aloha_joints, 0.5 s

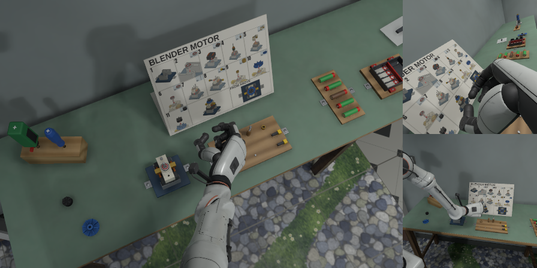R joints 22 26 125 7 -44 79, 717 -194 960, 78 31 -55, 42 -91 7, 4, tips 25 48 154, 25 85 157, 9 62 105, -14 57 93, -31 55 85. Torso joints 527. Base. Camera 302 -98 1928, 39 -7 -92, -17 -99 0
[0.386, 0.452, 2.187, 0.116, -0.776, 1.384, 0.03, 0.025, 0.048, 0.154, 0.025, 0.085, 0.157, 0.009, 0.062, 0.105, -0.014, 0.057, 0.093, -0.031, 0.055, 0.085, 0.527, 0.000, 0.000, 0.000]

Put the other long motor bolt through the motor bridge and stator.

[0.377, 0.604, 1.979, 0.693, -0.732, 1.064, 0.03, 0.025, 0.048, 0.154, 0.025, 0.085, 0.157, 0.009, 0.062, 0.105, -0.014, 0.057, 0.094, -0.030, 0.055, 0.085, 0.527, 0.000, 0.000, 0.000]
